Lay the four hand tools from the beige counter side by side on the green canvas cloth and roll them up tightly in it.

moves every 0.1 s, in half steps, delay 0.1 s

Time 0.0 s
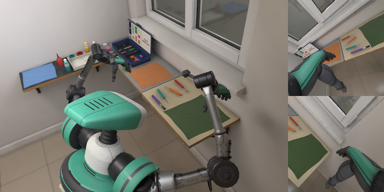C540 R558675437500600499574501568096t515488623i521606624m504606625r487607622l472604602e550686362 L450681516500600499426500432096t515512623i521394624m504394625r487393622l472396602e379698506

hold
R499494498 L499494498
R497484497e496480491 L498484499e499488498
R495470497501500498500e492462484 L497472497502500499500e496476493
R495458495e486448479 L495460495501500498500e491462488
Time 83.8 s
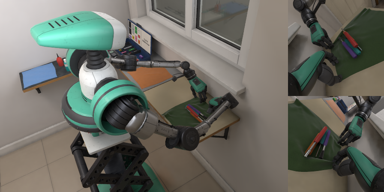C540 R576735478513599509464496593000t516544622i523556624m506555623r490543556l478542551e521681397 L559734511515599506447503585040t515481624i524426625m506426625r490460566l479461559e460672531

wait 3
L501504502
L500508500t501498500i500503500m500503500
L503508497t500497500i500502500m500501500
L505508495t501490499i499505499m500504499r500499498l500500498
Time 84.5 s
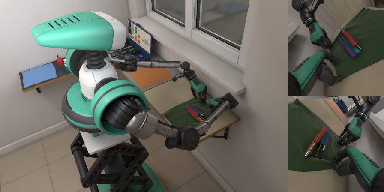C540 R576735478514599509464496593000t516544622i523556624m506555623r490543556l478542551e521681397 L559734511515599506448503585039t515481624i524427626m506427625r490460566l479461559e461672531

L504508493t501482497i499508498m500507498r500500497
L506508492t502482496i499508498m500507498r500500497l501500497
L506508490t502486497i500506499m500506499r500500497
L504506493t501493498i500505500m500505499r500500497l501499498
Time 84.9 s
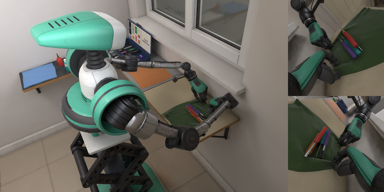C540 R576735478513599509464496593000t516544622i523556624m506555623r490543556l478542551e521681397 L561735509515599506448503585015t516465621i523436623m506434623r490460563l479461557e462672530

L505506495t500495499m500504499r500500497l500500498
L505506495t500496499i500503500m500504499r500500497l500500498
L504506493t500497500i500502500m500503500l500500498
L505506495t500497500i500502501m500503500r500499497l500499498
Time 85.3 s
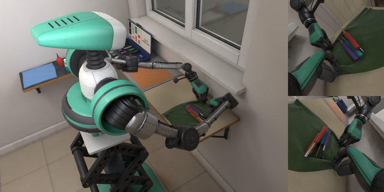C540 R576735478514599509464496593000t516544622i523556624m506555623r490543556l478542551e521681397 L561735508515599505448503585003t516459620i523442622m506439622r490460560l479460554e463672529

L503504497t500497500m500503500l500499498
Lt500495499i500500501m500504500
Lt501494498i500501500r499499499l500499499
Lt501493498m500504499l500499499
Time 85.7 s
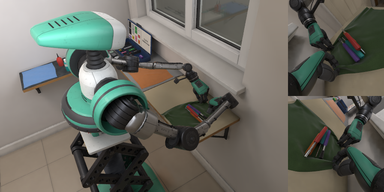C540 R576735478514599509464496593000t516544622i523556624m506555623r490543556l478542551e521681397 L562735507515599506448503585000t516459621i522445623m506443623r490459557l478459552e463672528

Li500502500r500499499
Lt501492498m499504499r500498499
hold
Lt501491497i500503499m500504498
Li500503500m500505499
hold
R498494499499492496500 L495494497504506499500i499504499m500505498
R490478494497482490500 L488472495509514496500t501489496m500505498
R481458490498482486500 L482452492512512491500i499505499
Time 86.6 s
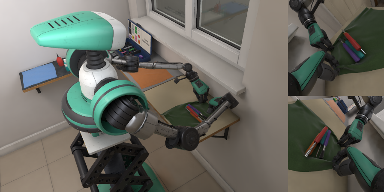C540 R575734478514599509462497593000t516544622i523556624m506555623r490543556l478542551e521681397 L562734507515599506449502586000t516459622i523445624m506445624r490457556l478458551e463672529

R472448487502490485500t500504499i499497499m500499500 L474444488510506489500t500494498i500503499m499502499
R464448482505498488500t500505498i499496499m500498499 L467448484508502490500t500496499i500502499
R462450481504500491500t500507498i499495499m500497499 L464450480504500493500t500498500i500502500m500501500
R460456479504500493500t501509496i499494498m500496498 L460456479502500493500t500496499i500503499m500502499e461492535
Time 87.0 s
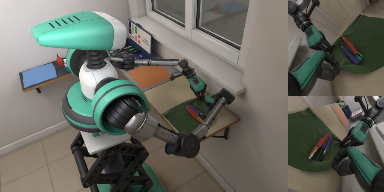C540 R569723475524596512455500589000t516544622i523556624m506555623r490543556l478542551e519683385 L556722504524596513454499589000t516458622i523445624m506445624r490457556l478458551e454671538

R455460479505500495500i499493498 L457462478502500493500t500494498i499504499m500503499
R452468475503500495500t501510496m500495498 L453470477504500493500t500492497i499505498m500504498
R450476474502500493500 L450478476504500493500t501490496m500505498
R462486481503500495500 L462488481t501489496i499506498m500505498
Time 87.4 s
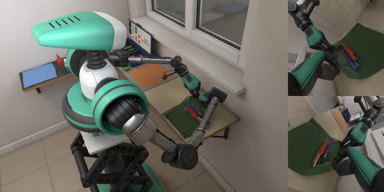C540 R561716471529595514455500589000t516544622i523556625m506554623r490543556l478542551e516685377 L548716500528595515454500589000t516458623i523445625m506445624r490457556l478458551e447670543

R482494492m499495498
R498500499t500508497i499494498m499496499 Lt500491497i499505498m500504498
Rt500503499i500497499m500499500 Lt500496499i499503499m500502499
Rt499502500 L500500500t500498500m500501500
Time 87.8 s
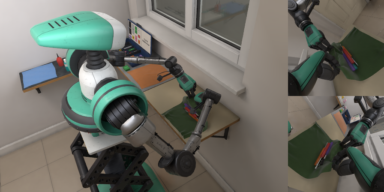C540 R556714468531594515455500589000t516544622i523556625m506554624r490543556l478542551e513686372 L543714497530594516454500589000t516458623i524445625m506445624r490457556l478458551e443670545

hold
Rr500500501l500500501
Lt500497499m500502499r500500501
Lt500496499
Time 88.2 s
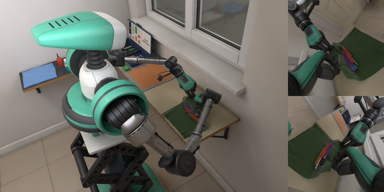C540 R556714468531594515455500589000t516543623i524556625m506554624r490543556l478542551e513686372 L543714497530594516454500589000t516459623i523445625m507445625r490457556l478458551e443670545

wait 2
Lm499503499
hold
R495500497499500498500 L496500499501500498500
R481504490504500493500 L482504492504500493500m500502499
R466510482507500486500 L465510484507500486500
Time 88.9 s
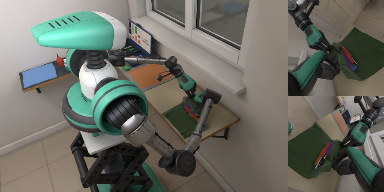C540 R556714468532594516455501589000t516543623i524556625m506554624r490543557l478542552e512686370 L543714497531594516454500589000t516458623i523445625m506446624r490457557l478458551e441670545

R462516479508500483500 L457516478508500483500
R462522481508500483500 L460522479508500483500
R466530482508500483500 L464528482510500483500
R471534485508500483500 L469534485510500483500
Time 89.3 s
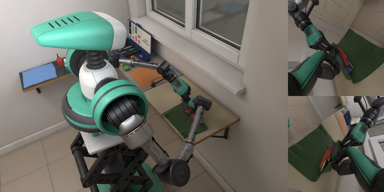C540 R548718464542588521455500589000t516543623i524556625m506554624r490543557l478542552e503688360 L535718493542588521454500589000t516458623i523445625m506446624r490457557l478458551e432673546

R476536488509500485500e455508470 L476538488508500483500
R481534490507500488500 L481536490507500486500
R488522495504500493500 L490522494
hold
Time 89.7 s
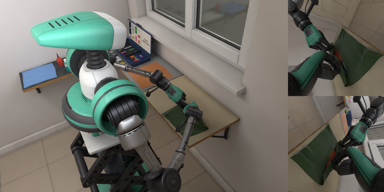C540 R544725462551582526455500589000t516543623i524556625m506554624r490543557l478542552e496689355 L530725491551582526454500589000t516458623i523445625m506446624r490457557l478458551e426677545

hold
hold
hold
hold
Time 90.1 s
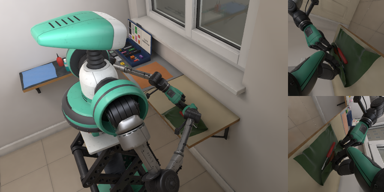C540 R544725462551582526455500589000t516543623i524556625m506554624r490543557l478542552e496689355 L530725491551582526454500589000t516458623i523445625m506446624r490457557l478458551e426677545

L498500501
R505496503499500502500 L503496503499500502500
R521480511493500512500 L519478510493500512500
R538464521487500522500 L537462517490502523500
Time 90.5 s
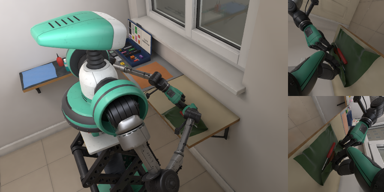C540 R544725462551582526455500589000t516543623i524556625m506554624r490543557l478542552e496689355 L530725491551582526454500589000t516458623i523445625m506446624r490457557l478458551e426676545

R553462528486498526500t500504499i499496499m500498499 L552462526486502526500t500495498i500504499
R559472530488498526500t500503499i499497499 L559472530486500526500
R562486532490500523500t500504499i499496499 L562486532488500524500t500493498i499505499m500503499r500500499
R560502532491500521500t500506498i499495499m499497499 L561500530489500521500t500492497m500504498
